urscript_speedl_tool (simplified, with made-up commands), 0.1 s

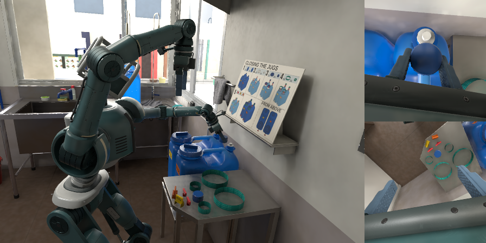R 6 165 864, 0 100 0, 14 0 99, 110. L 274 533 1303, 56 83 6, 9 1 -100, 48. Base. Camera 1482, 2 32 95, 100 -6 0

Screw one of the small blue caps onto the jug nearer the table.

right: speedl(in_tool([0.000, 0.000, 0.000, 0.00, 0.00, 0.00]), a=5)
right: rq_move(0)
left: speedl(in_tool([0.092, -0.008, 0.069, 0.00, 0.00, 0.00]), a=5)
left: rq_move(170)
set_base([0.000, 0.000, 0.00])
